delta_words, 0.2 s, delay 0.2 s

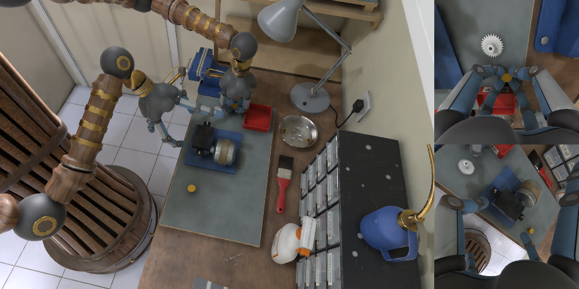R -75 713 469, 56 82 -12, -20 0 -98, 109, tips 0 -65 179, 144 0 159, 0 64 179, -146 0 157. L 100 809 632, 0 100 0, -55 0 84, 19, tips 0 20 178, 20 0 178, 0 -18 178, -19 0 178. Camera 876, 3 87 49, 100 -4 0

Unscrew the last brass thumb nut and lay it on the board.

R right 27 down 38 near 6 open 1t500500500i502500498m500500500r500500500 L down 1 open 6t500503499i504500499m500496500r497499500
